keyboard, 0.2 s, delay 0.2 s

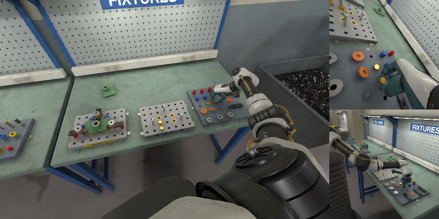R 318 632 596, 0 100 0, -82 0 57, 12, tips 15 32 124, 24 60 125, 6 60 125, -10 40 60, -21 39 55. Base. Head -30 50. Camera 1535, 0 77 64, 100 0 0

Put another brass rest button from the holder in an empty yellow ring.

> a34 r19 s12 x12 thumb 0 3 -1 index 0 -1 0
